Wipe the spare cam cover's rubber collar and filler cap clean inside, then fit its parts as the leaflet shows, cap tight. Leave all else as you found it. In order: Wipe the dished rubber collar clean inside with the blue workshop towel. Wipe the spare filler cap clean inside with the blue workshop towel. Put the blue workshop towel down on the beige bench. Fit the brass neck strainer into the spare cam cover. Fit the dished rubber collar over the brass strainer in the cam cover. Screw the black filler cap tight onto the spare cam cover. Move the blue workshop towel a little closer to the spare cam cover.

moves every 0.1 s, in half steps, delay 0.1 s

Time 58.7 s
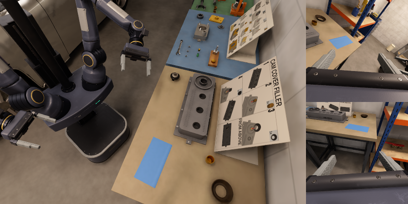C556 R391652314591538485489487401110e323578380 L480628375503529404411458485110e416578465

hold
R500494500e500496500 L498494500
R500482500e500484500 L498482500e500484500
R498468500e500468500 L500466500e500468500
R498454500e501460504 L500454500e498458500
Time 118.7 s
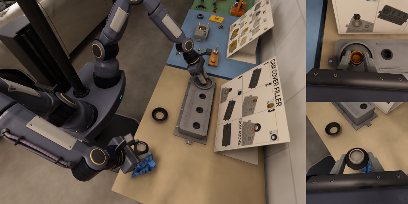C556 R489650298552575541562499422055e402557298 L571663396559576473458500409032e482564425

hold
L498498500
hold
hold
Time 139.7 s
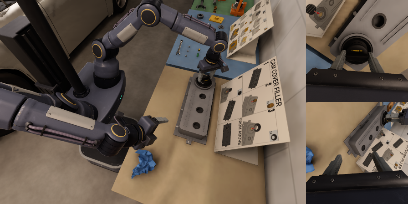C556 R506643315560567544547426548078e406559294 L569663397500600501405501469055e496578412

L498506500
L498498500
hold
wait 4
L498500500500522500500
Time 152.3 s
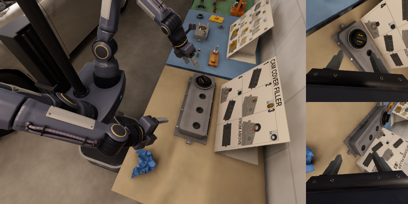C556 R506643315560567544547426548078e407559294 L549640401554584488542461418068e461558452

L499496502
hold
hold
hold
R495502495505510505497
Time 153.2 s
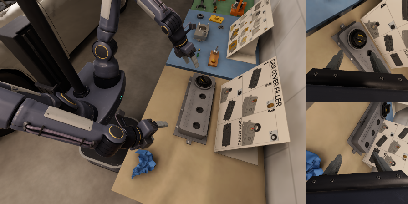C556 R504645312561568540562427529075e406558295 L549639401554584488542461418068e461558452

R480518476531550526490
R480518476531552527500
R480518476534554529496
R480518476533554527500
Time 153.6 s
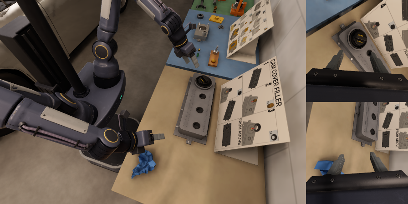C556 R501649307562571534578439487061e404558297 L549639401554584488542461418068e461558452

R480520476533554527497
R478520476533552527500
R478520478533552527496
R478518478531550526500
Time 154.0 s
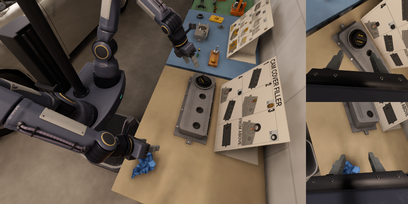C556 R496653302559576528574463444054e404557298 L549640401554584488542461418068e461558452

R480520478531550526496
R480528478531548526500
R483540479528546524500
R493556489518530516500
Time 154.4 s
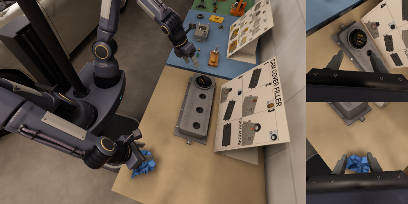C556 R493659297554580526553492416050e406557297 L549639401554584488542461418068e461558452

R504570499508516508500
R509568504503506503500
R508552506
R503528505
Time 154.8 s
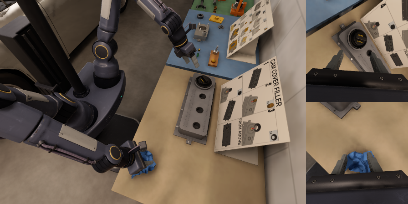C556 R494672297551582525544500410050e415561291 L549640401554584488542461418068e461558452

R500508502
hold
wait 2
R498508500
R498520500
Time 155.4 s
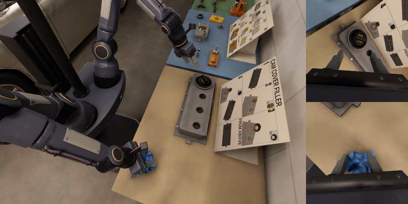C556 R494675297551582525544500410050e418563288 L549639401554584488542461418068e461558452

R498526500
R498524500
R498524500
R498520500
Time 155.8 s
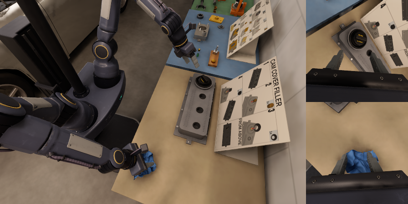C556 R494679297551582525544500410050e420566285 L549639401554584488542461418068e461558452

R498512500500500498500
hold
R499500502
R499500502500500500490
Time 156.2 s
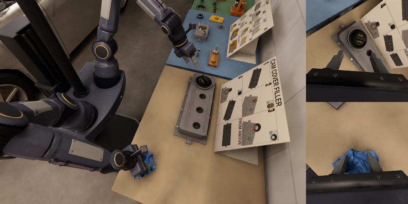C556 R494682297552582525544500410050e421569281 L549639401554584488542461418068e461558452

R498500500500500500490
R498498500500500500490
hold
R498498500500500500490
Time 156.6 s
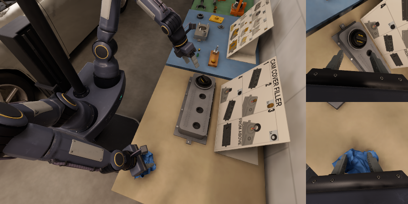C556 R494682297552582525544500410045e421569281 L549639401554584488542461418068e461558452

R498498500500500500490
R500498500500500500490
R500500502500500500490
R499500502500500500490
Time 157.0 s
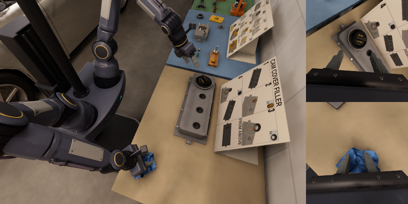C556 R494682297552582525544500410030e421569282 L549639401554584488542461418068e461558452

R498498500500500500490
R498498500500500500490
R498498500500500500490
R498500500500500500490
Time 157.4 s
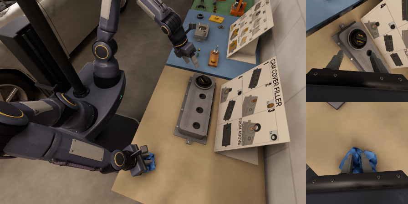C556 R494682297552582525544500410020e421569282 L549639401554584488542461418068e461558452

hold
hold
hold
hold
R499498502500500500491
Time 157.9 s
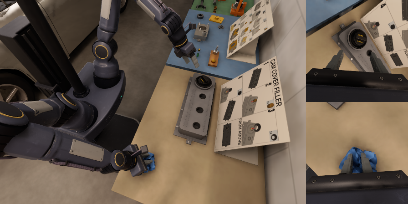C556 R494682297552582525544500410018e421569282 L549639401554584488542461418068e461558452

R499498502500500500495
hold
hold
hold
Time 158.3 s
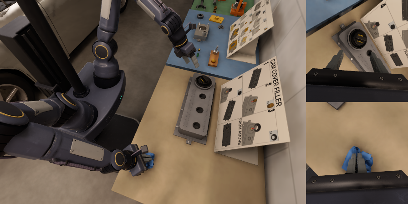C556 R494682297552582525544500410002e421569282 L549639401554584488542461418068e461558452

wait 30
R511486502
R524476505
R537480510
R544494510
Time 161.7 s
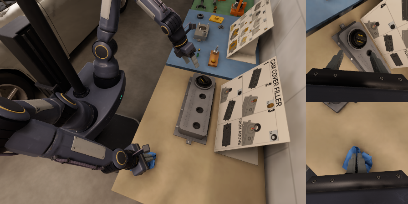C556 R497680297552582525544500410002e422567284 L549639401554584488542461418068e461558452

R541508509
R530514505
R517510502
hold
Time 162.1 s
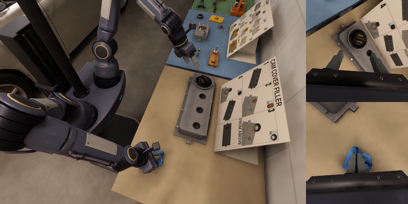C556 R505681299551582525544500410002e429569285 L549640401554584488542461418068e461558452

hold
hold
R498500500500500498540
R498500500500500498540
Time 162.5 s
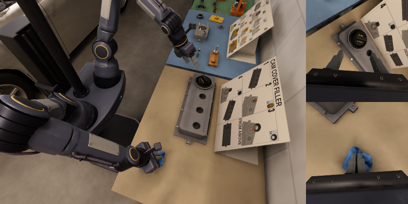C556 R506681299552582525544500410002e430570285 L549639401554584488542461418068e461558453

R499500502500500500540
R499498502500500500540
R499498502500500500540
R498498500500500500540
R498498500500500500540
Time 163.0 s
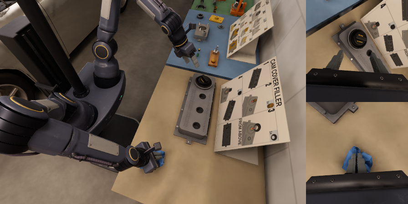C556 R506682299552582525544500410002e430570284 L549639401554584488542461418068e461558452

R498498500500500500540
R498498500500500500531
hold
hold
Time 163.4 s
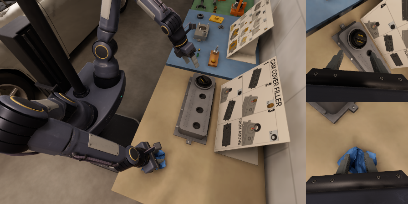C556 R506682299552582525544500410042e430570284 L549639401554584488542461418068e461558452

hold
hold
hold
R496486499
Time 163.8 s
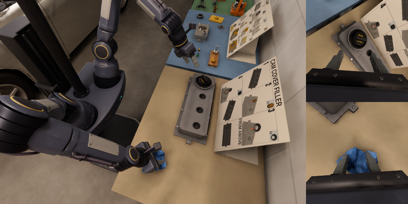C556 R506681299552582525544500410045e430570284 L549639401554584488542461418068e461558452

R494462499
R487432497
R480408494
R473392492
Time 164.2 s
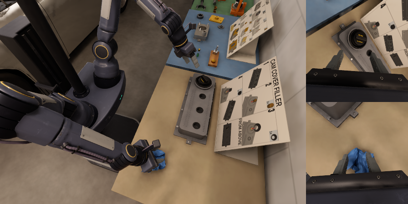C556 R504672298552582525544500410045e426565290 L549640401554584488542461418068e461558452

R471390489
R468388485
R465394484
R468408487
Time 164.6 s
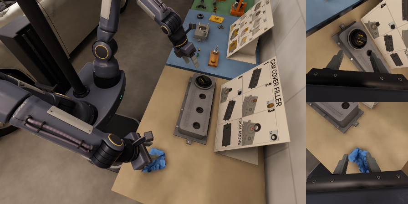C556 R498649296552582525544500410045e409556300 L549640402554584488542461418068e461558452

R477430491
R486454495
hold
hold
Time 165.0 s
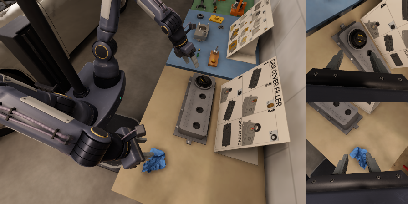C556 R494636294552582525544500410045e397555304 L549640401554584488542461418068e461558452

hold
R498498500
hold
hold
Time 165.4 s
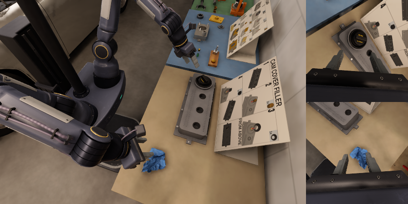C556 R494636294552582525544500410045e397555304 L549639401554584488542461418068e461558452

hold
hold
hold
hold
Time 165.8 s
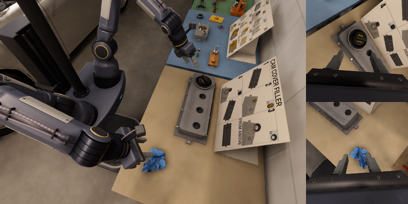C556 R494636294552582525544500410045e397555304 L549639401554584488542461418068e461558452

done
